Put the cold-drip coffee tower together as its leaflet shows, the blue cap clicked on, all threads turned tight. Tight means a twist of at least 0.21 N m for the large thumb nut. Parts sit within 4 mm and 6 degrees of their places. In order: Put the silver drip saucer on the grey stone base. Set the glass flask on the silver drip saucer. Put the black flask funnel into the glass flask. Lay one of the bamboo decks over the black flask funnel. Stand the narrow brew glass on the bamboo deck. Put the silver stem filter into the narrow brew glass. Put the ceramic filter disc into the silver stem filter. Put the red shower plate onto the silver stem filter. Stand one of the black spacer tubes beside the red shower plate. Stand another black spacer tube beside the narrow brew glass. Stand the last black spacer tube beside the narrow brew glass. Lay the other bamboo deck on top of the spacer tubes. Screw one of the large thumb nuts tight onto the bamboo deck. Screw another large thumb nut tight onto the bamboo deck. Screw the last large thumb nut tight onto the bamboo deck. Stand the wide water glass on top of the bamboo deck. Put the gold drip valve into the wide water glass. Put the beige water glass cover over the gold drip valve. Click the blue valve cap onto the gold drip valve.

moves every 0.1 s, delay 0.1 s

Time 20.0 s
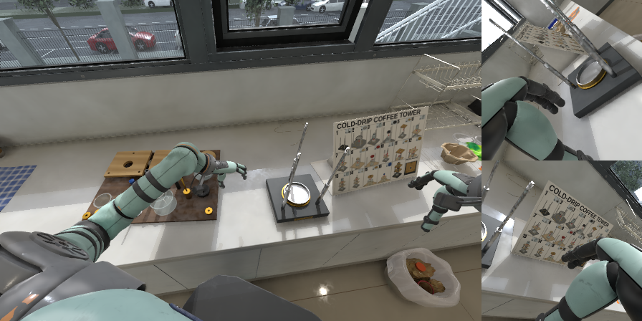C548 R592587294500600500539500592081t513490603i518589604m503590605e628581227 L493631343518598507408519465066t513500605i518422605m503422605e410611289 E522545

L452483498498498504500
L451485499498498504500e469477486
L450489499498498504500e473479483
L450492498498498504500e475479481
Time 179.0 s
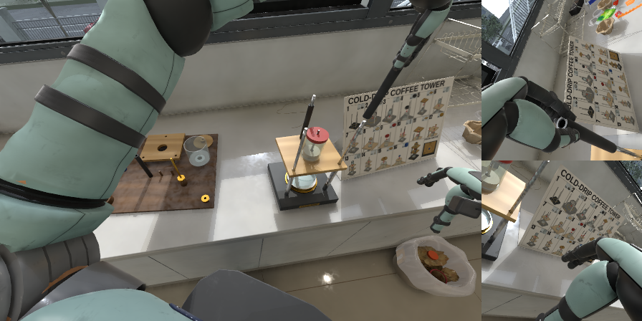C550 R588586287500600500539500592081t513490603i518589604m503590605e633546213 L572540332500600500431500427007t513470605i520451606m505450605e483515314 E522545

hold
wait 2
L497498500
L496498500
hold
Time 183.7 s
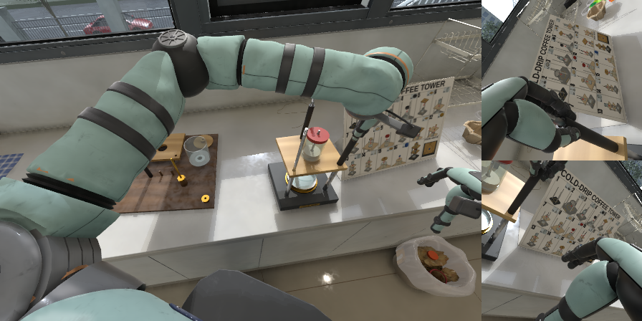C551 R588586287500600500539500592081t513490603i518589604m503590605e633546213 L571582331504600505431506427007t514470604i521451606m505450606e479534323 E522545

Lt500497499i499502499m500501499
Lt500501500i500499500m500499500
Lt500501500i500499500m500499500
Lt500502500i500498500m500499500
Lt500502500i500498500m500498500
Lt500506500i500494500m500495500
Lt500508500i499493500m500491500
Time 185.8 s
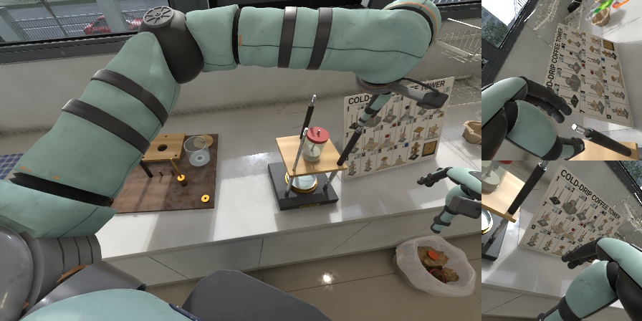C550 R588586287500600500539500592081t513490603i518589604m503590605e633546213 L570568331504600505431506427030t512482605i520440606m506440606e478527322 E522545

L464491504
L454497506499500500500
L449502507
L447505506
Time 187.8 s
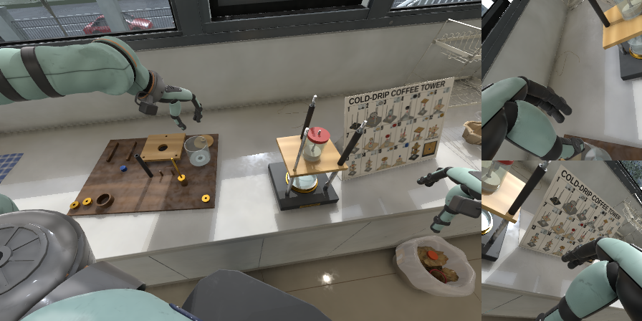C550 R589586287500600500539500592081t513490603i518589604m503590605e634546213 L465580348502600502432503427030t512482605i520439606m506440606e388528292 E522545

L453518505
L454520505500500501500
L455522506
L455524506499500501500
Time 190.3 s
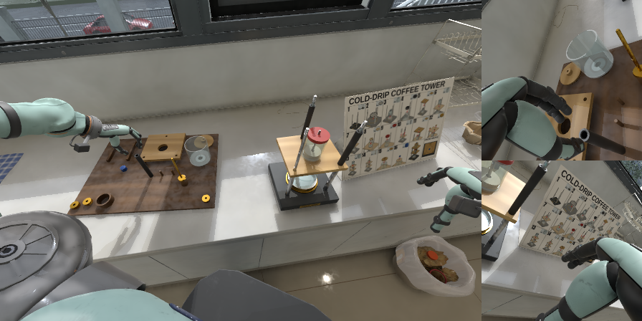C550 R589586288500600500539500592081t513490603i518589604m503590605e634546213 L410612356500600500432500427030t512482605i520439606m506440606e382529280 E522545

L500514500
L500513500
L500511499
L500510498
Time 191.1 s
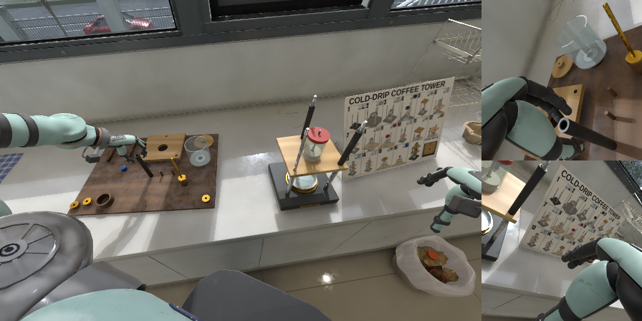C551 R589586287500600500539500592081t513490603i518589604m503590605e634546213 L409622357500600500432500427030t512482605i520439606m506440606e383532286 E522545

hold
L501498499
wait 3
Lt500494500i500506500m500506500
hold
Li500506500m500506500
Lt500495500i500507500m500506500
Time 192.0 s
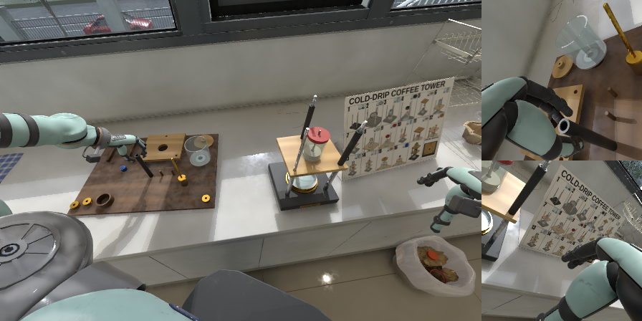C551 R589586287500600500539500592081t513490603i518589604m503590605e634546213 L409622357500600500432500427022t512478605i520443606m506444606e383532286 E522545

Lt500496500i500506500m500506500
Lt500496500i500507500m500506500
Lt500495500i500507499m500507499
Lt500498499i500502499m500502499
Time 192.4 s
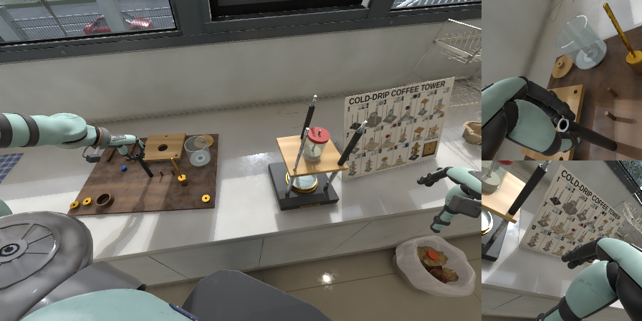C551 R589586287500600500539500592081t513490603i518589604m503590605e634546213 L409622357500600500432500427012t513474605i520450606m506450606e383532286 E522545

Lt501492498i499503499m499503498
Lt501487496i498504498m499504497
Lt502485495i498506498m499506497
Li499507497
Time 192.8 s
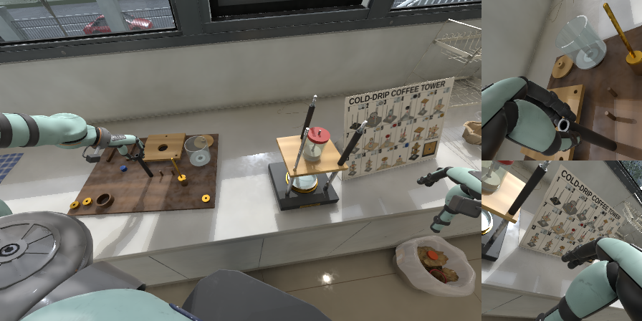C550 R589586287500600500539500592081t513490603i518589604m503590605e634546213 L409622357500600500432500427010t513474605i520451606m505451606e383532286 E522545

Li499508497m500506497
Lt501491498i499507498m500504499
hold
hold
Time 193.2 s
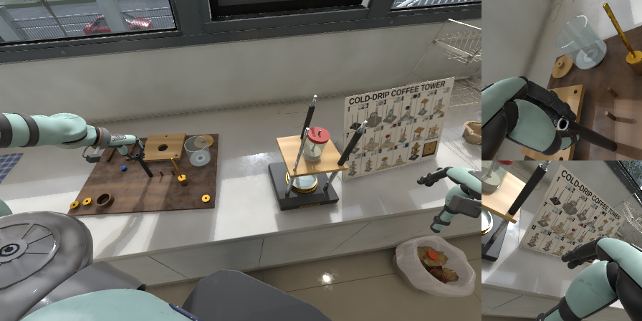C551 R589586287500600500539500592081t513490603i518589604m503590605e634546213 L409622357500600500432500427008t513472604i521451606m505452605e383532286 E522545

Lt500490497
L501494499m500504498
L500485499500499500500
L500477498t500489496i498507497
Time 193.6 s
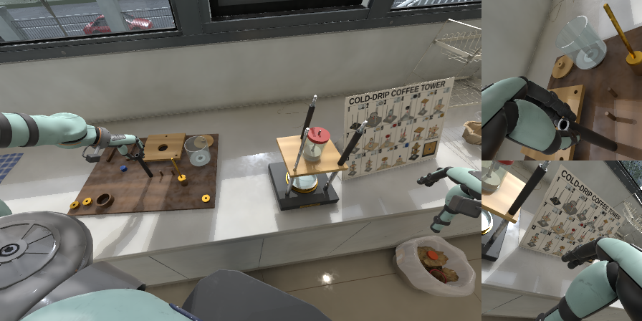C551 R589586287500600500539500592081t513490603i518589604m503590605e634546213 L410621357500600500431500427008t513472605i521451606m505452606e383532285 E522545

L500472498m500505498
L505466498
L513458497e496494482
L522455495t501487496i499508498e497494483
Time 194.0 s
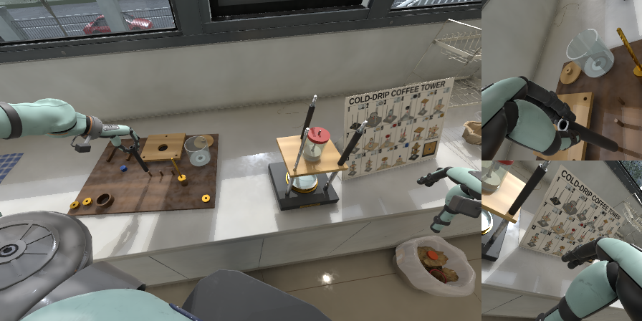C550 R589585287500600500539500592081t513490603i518589604m503590605e634546213 L410610356500600500432500426008t513472604i520451605m505452606e382528279 E522545

L531458493i499508497m500505497
L538464491
L542467491t501487496i498508497
L544469491
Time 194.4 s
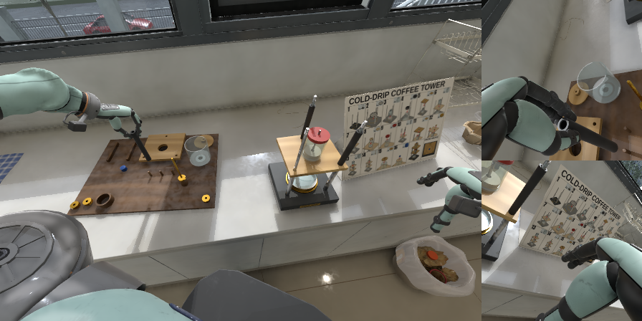C550 R589586288500600500539500592081t513490603i518589604m503590605e634546213 L421594354500600500432500426008t513472604i521452606m505452605e381525273 E522545

L544469491
L543469490499501499500
L544469490
L544469490
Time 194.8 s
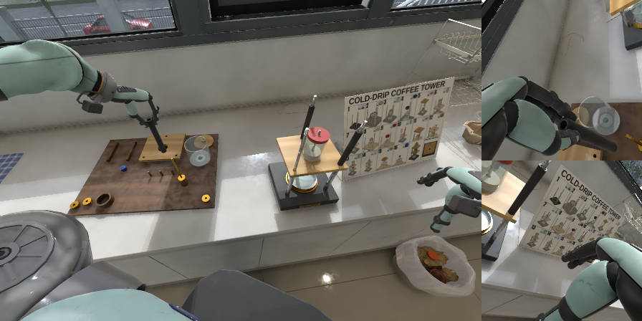C550 R589586288500600500539500592081t513490603i518589604m503590605e634546213 L442579350500600500432500427008t513472604i521452606m506452605e382524276 E522545

L543470490500500499500
L543469491
L543469490
L544470490
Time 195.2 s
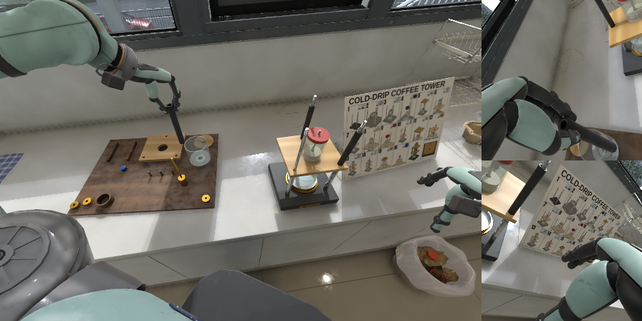C550 R589586288500600500539500592081t513490603i518589604m503590605e634546213 L461565346500600500432500427008t513472604i521452606m506452605e386526286 E522545

L545472490e524501539
L546473490
L547475489
L547478489
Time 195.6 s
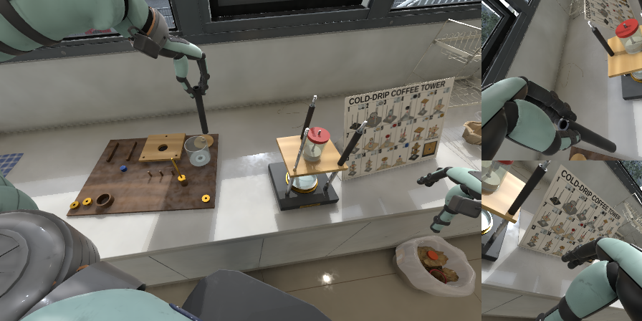C550 R589586287500600500539500592081t513490603i518589604m503590605e634546213 L481553341500600500432500427008t513472604i521452606m506452605e396526303 E522545

L548480489
L549483489
L550485488
L550487488
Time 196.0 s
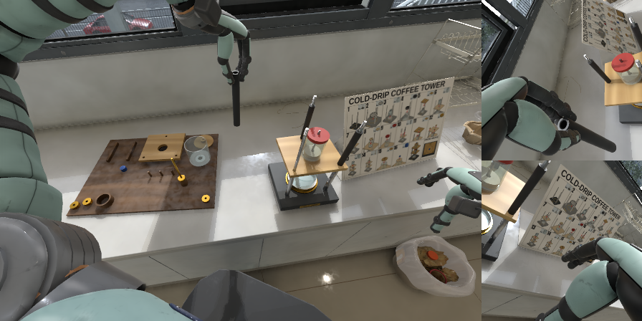C551 R589586287500600500539500592081t513490603i518589604m503590605e633546213 L503545337500600499432500427008t513472604i521452606m506452605e415522316 E522545

L550489489
L549492489
L547494489
L539496491
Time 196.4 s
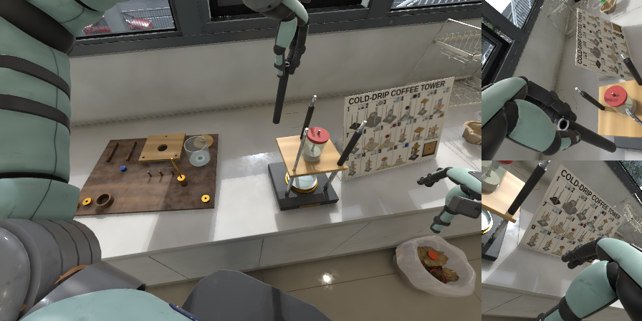C551 R589586287500600500539500592081t513490603i518589604m503590605e633546213 L525541332500600499432499427008t513472604i521452606m506452605e437516322 E522545

L526497494
L514497497
Li498509497m500504499
hold
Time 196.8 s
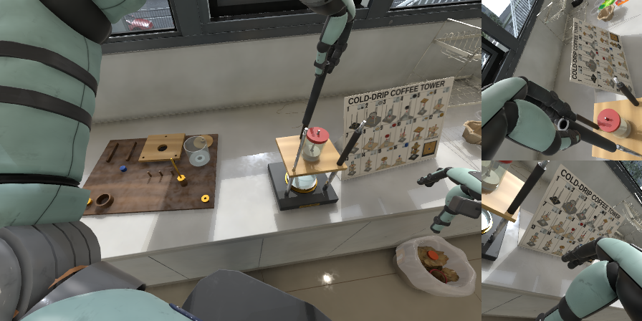C550 R589586287500600500539500592081t513490603i518589604m503590605e633546213 L538539329500600500432500427008t513472604i521452606m506452605e450514322 E522545

hold
hold
L499499499
hold
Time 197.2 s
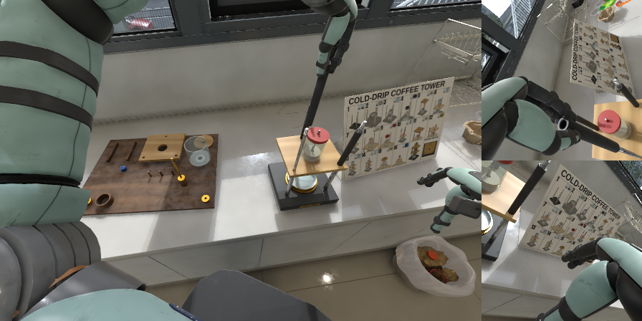C551 R589586287500600500539500592081t513490603i518589604m503590605e633546213 L538539329501600500432500427008t512472604i521452606m506452606e450514322 E522545

L498499499
L497499499
hold
hold
hold
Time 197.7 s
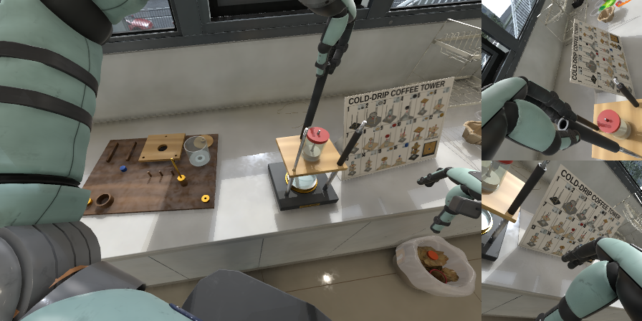C550 R589586287500600500539500592081t513490603i518589604m503590605e633546213 L538540329501600500432500427008t512472604i521452606m506452606e450514322 E522545

L498499497503500499500
L498499494505500498500
L498499495
Lt502487496i497509497m499505498
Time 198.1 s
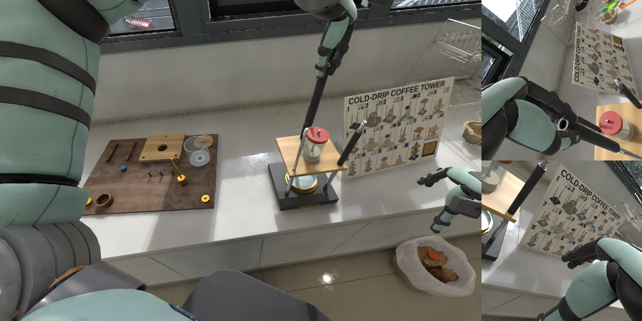C551 R589586287500600500539500592081t513490603i518589604m503590605e633546213 L538540328502600504432505427008t512472604i521452606m506452606e449514322 E522545

L498499499
hold
hold
hold
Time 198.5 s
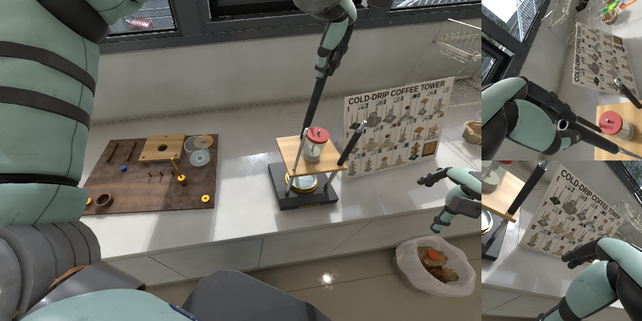C551 R589586287500600500539500592081t513490603i518589604m503590605e633546213 L538540328502600504432505427007t513472604i521452606m505452606e449514322 E522545

hold
L498498499
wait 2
L499502500500500499500
L499506500500500498500
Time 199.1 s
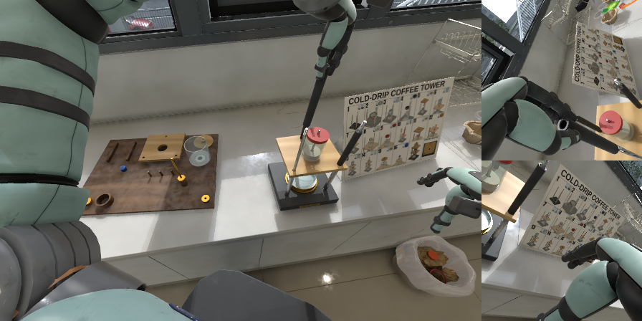C550 R589586287500600500539500592081t513490603i518589604m503590605e633546213 L538540328503600504432505427007t513472604i520452606m505452606e448513322 E522545

L498507499500500498500
L498505499
L499504499
L499504499
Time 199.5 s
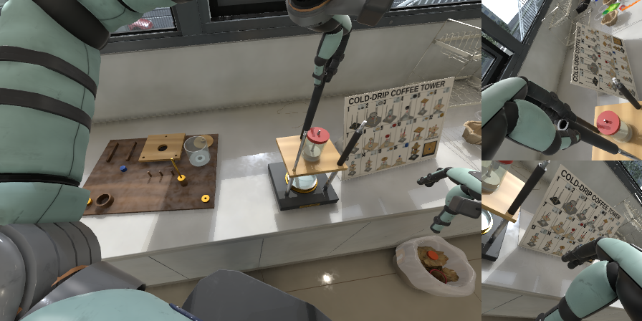C551 R589586287500600500539500592081t513490603i518589604m503590605e633546213 L538543328505600504432506427007t513472604i520452606m505452606e447516323 E522545

hold
hold
hold
L499504499
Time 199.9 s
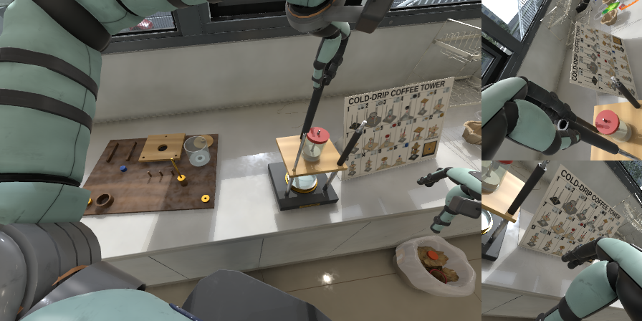C550 R589586287500600500539500592081t513490603i518589604m503590605e633546213 L538544328505600504432506427007t513472604i520452606m505452606e447516323 E522545

L499510499500500499500
L499516499
L498521499
L498524499
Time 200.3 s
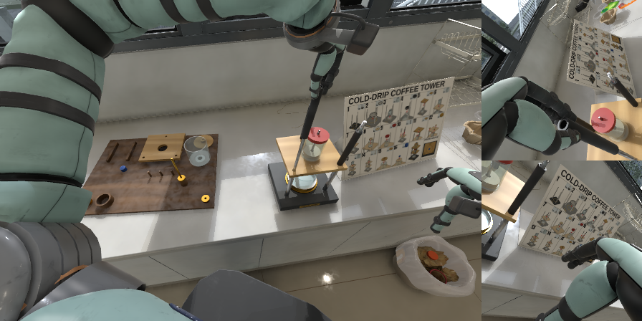C550 R589586287500600500539500592081t513490603i518589604m503590605e633546213 L538551328505600504432506427007t513472604i521452606m505452606e447519324 E522545

L499525499
L499525499
L499526499
L499526499
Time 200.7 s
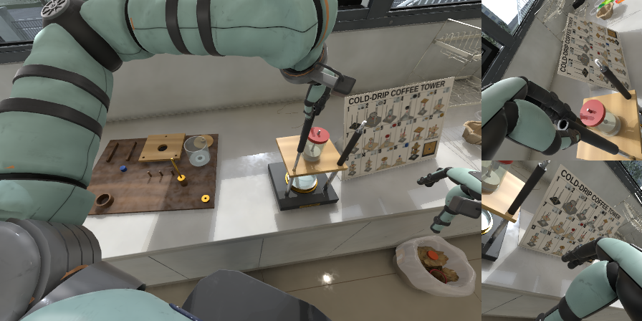C550 R589586287500600500539500592081t513490603i518589604m503590605e633546213 L538562328505600504432506427007t513472604i521452606m505452606e447524326 E522545

L498525499
L498524500
L499524500
L499520500
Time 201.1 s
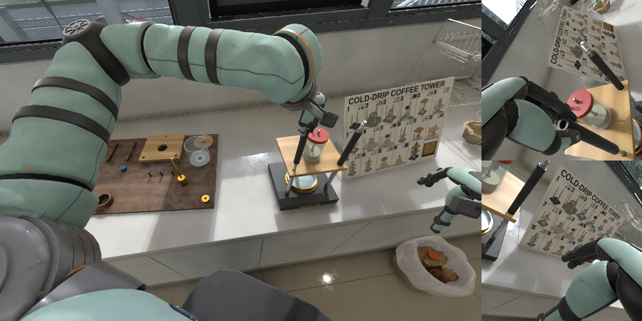C550 R589586287500600500539500592081t513490603i518589604m503590605e633546213 L538574328505600504432506427007t513472604i521452606m505452606e447531328 E522545

L499515500
L499510500
L499506500t500487496i497510496
hold
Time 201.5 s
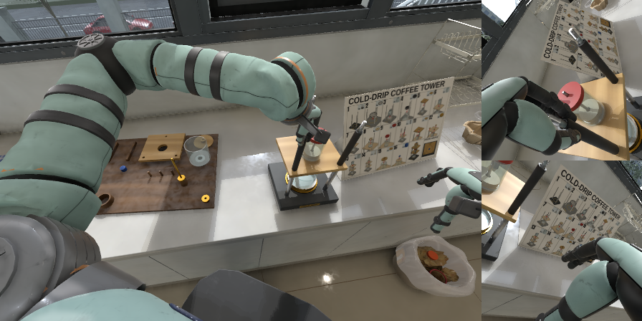C550 R589586287500600500539500592081t513490603i518589604m503590605e633546213 L538581328505600504432506427007t513472604i520452606m505453606e447536330 E522545

hold
hold
L498499499t500493498i499505498m500502499
Lt500499500i501500500m500499500
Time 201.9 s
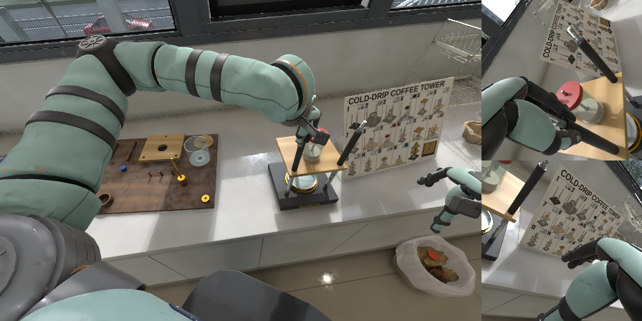C550 R589586287500600500539500592081t513490603i518589604m503590605e633546213 L538581328505600504432506427008t513473605i519452606m505453605e447536330 E522545

Lt500501500i500499500
Lt500502500i500499500m500498500
Lt500502500i499498500m500498500
Lt500503500i499498500m500497500
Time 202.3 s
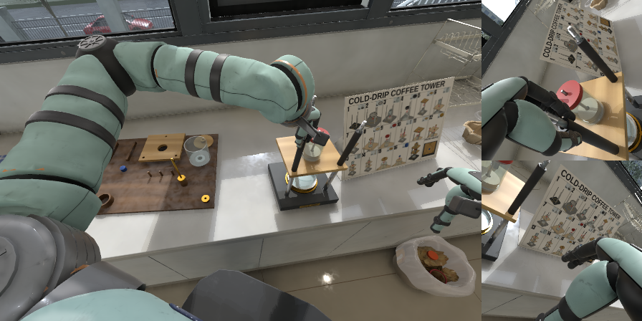C550 R589586287500600500539500592081t513490603i518589604m503590605e633546213 L538581328505600504432506427012t513475605i520450606m505451606e447536330 E522545

Lt500507500i500490499m500490500
Lt500506499i500492499
Lt500503500m500494500
hold
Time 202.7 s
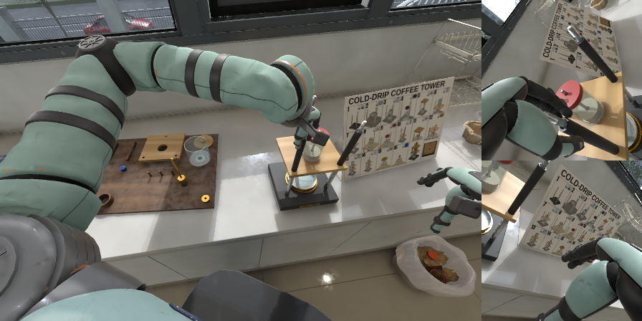C551 R589586287500600500539500592081t513490603i518589604m503590605e633546213 L538581328505600504432506427026t513480604i519442605m505442606e447536330 E522545

Li501500500
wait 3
L499490500t500505499i500495500m500495499
L499480500t500510499i500490500m500489499
L499474499t500514500i500486500m500485500
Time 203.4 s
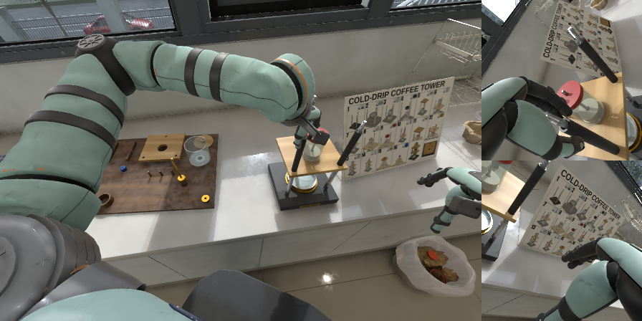C551 R589586287500600500539500592081t513490603i518589604m503590605e633546213 L538580328505600504432506427028t513481605i520441605m505441606e447535329 E522545

L498474499500499500500m500489500
L494482501
L488491504500498500500
L477500508500496500500
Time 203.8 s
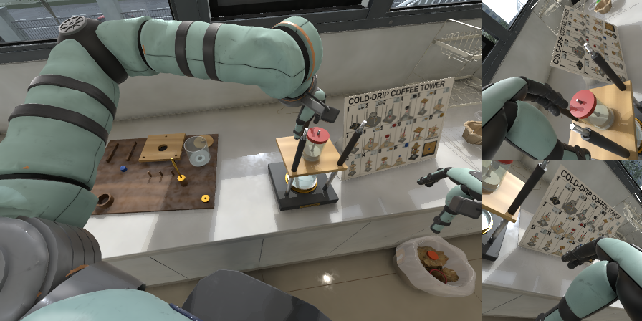C550 R589586287500600500539500592081t513490603i518589604m503590605e633546213 L537571328505600504433506426054t513494605i520427605m505427605e446530328 E522545

L466507512500494500500
L458511515499493501500
L454512516499492501500
L454513517499492501500
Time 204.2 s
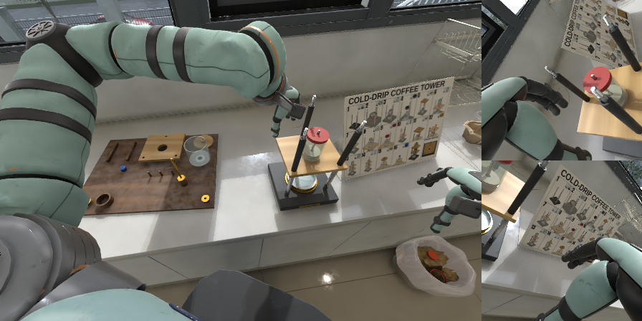C551 R589586287499600500539500592081t513490603i518589604m503590605e633546213 L524573334505600504439506421056t513495605i520427605m505426605e433531326 E522545

L454513518499492501500
L454512517499492501500
L454512518500491501500
L454512518500491501500
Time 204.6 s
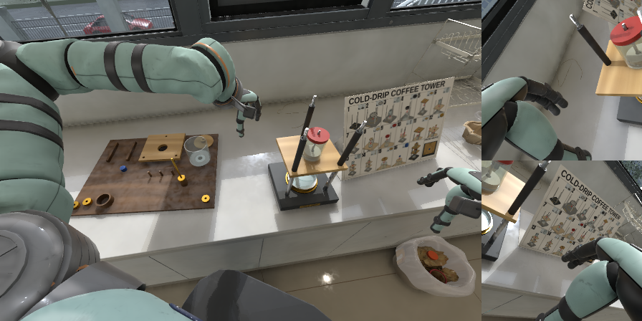C551 R589586287499600500539500592081t513490603i518589604m503590605e633546213 L504579342504600503449504414056t513495605i520427605m505426605e415534320 E522545

L454512517500492500500
L454513517499492500500
L454515517499492501500
L455516516500492501500
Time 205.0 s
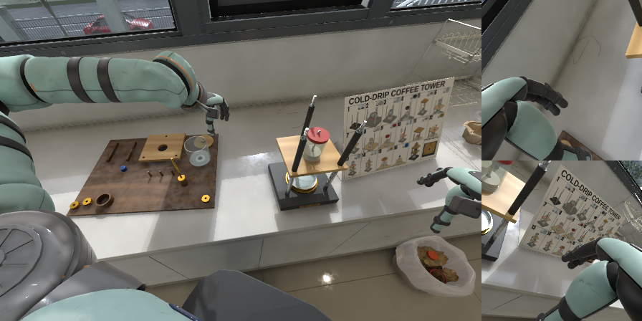C550 R589586287500600500539500592081t513490603i518589604m503590605e633546213 L483586351503600502461503408056t513495605i520427605m505426605e400535310 E522545

L456518516500492501500
L457520516499492501500
L457521515499492501500
L458523515500492501500
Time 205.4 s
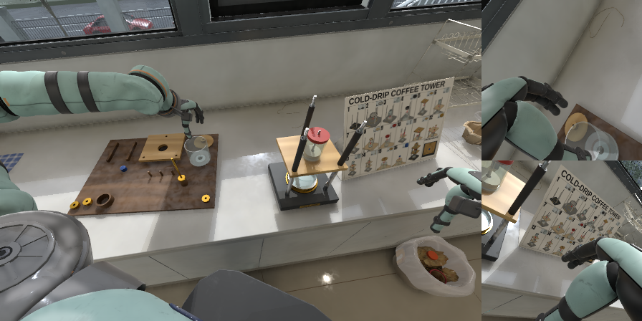C550 R589586287500600500539500592081t513490603i518589604m503590605e634546213 L464594359502600502472502404056t513495605i520427605m505426605e392535301 E522545

L460525515500492500500
L461526514500493500500
L461527513500493501500
L462529513500493501500
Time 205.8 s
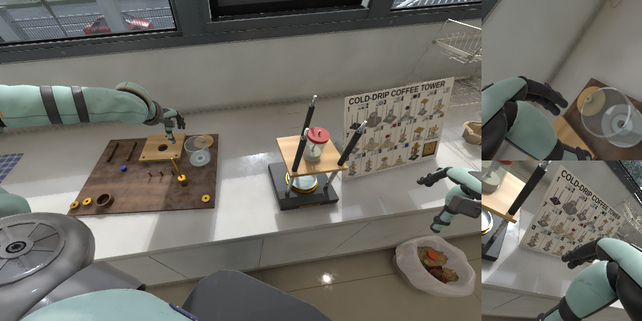C550 R589586287500600500539500592081t513490603i518589604m503590605e634546213 L446606366502600501483501401056t513495605i520427605m505426605e388536297 E522545

L464531513500493501500
L464532513500494500500
L465532512500494500500
L467530512500494501500
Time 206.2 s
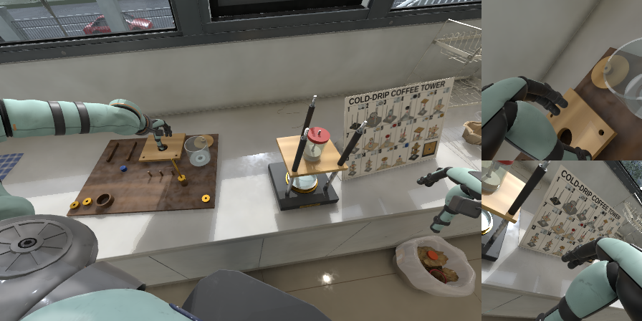C550 R589586287500600500539500592081t513490603i518589604m503590605e634546213 L429620373501600500493500400056t513495605i520427605m505426605e388540297 E522545

L470526511500494501500
L477519508501495500500e504510507
L486512505501497500500
L494504502
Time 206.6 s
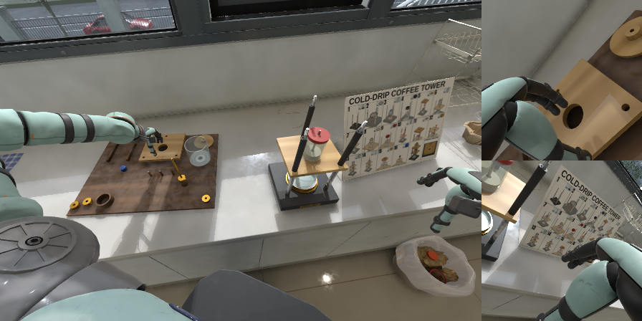C551 R589586287500600500539500592081t513490603i518589604m503590605e634546213 L417632377501600499501499400056t513495605i520427605m505426605e389545300 E522545

hold
L501498499
hold
hold
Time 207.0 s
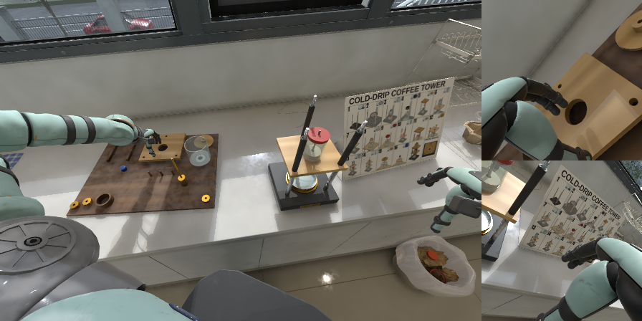C551 R589585287500600500539500592081t513490603i518589604m503590605e634546213 L414634379501600500502500400056t513495605i520427605m505426605e390546301 E522545

hold
L502498499
hold
hold
L501498498
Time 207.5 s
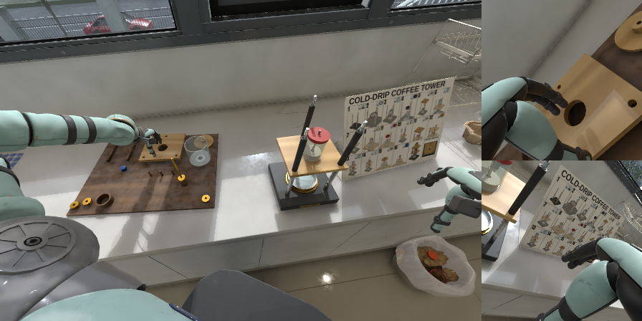C551 R589585287500600500539500592081t513490603i518589604m503590605e634546213 L415634379501600500502500400056t513495605i520427605m505426605e390546301 E522545

hold
hold
L500504499
L500510499
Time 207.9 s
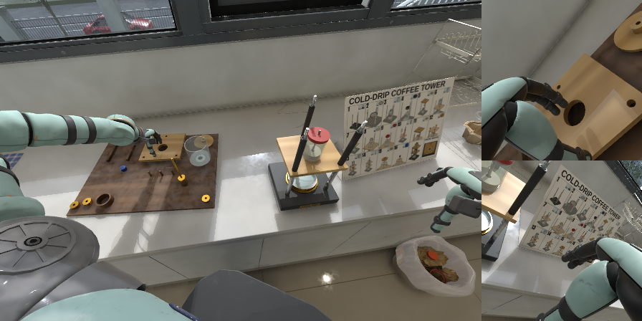C551 R589585287500600500539500592081t513490603i518589604m503590605e634546213 L415634378501600500502500400056t513495605i520427605m505426605e390546301 E522545

L500513499
L500515499
L500514499500500501500
L501511499
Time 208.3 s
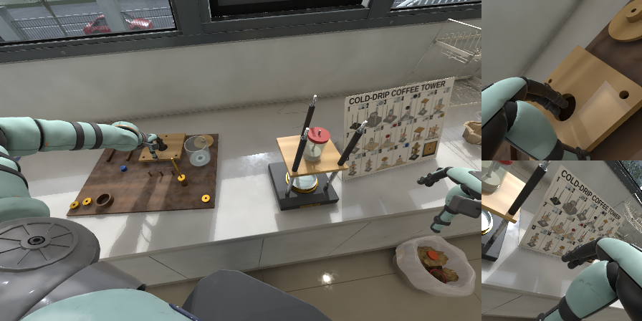C551 R589585287500600500539500592081t513490603i518589604m503590605e634546213 L415641378501600500502500400056t513495605i520427605m505426605e391550302 E522545

L500509499
L500507499
L500503499
hold
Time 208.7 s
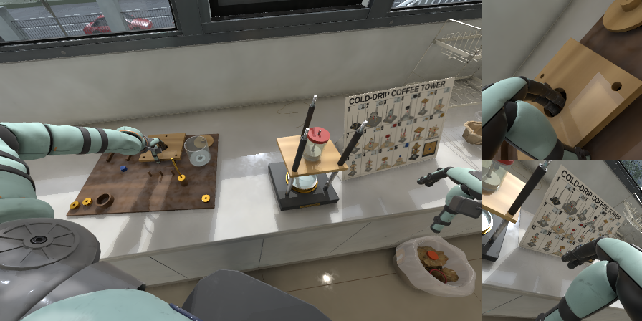C551 R589585287500600500539500592081t513490603i518589604m503590605e634546213 L415645378500600499502499400056t513495605i520427605m505426605e392554304 E522545

hold
Lt500498500i500503500m500503500
Lt500496500i500505500m500505500
Lt500496500i500505500
Lt500496500i500505500m500505500
Lt500496500i500505500m500505500
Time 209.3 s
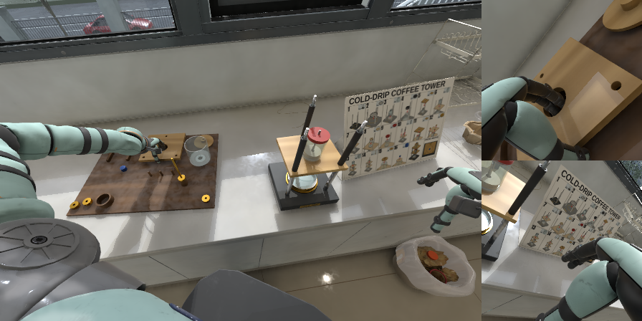C551 R589585287500600500539500592081t513490603i518589604m503590605e634546213 L415646378500600500502500400049t513492605i520431605m505430605e392554304 E522545

Lt500496500i500505500m500505500
Lt500496500i500505500m500505500
Lt500499500i500501500m501500500
Lt500490499i499505500m500504499
Lt501479496i499509498m500508497
Lt502473494i498513498m499512497
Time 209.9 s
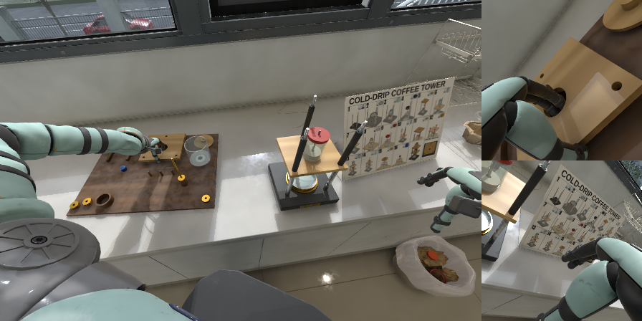C551 R589585287500600500539500592081t513490603i518589604m503590605e634546213 L415646378500600500502500400041t513489605i520435606m505435605e392554304 E522545

hold
Lt502473493i499515497m500514496
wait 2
L500489499
L501478499
L500466499
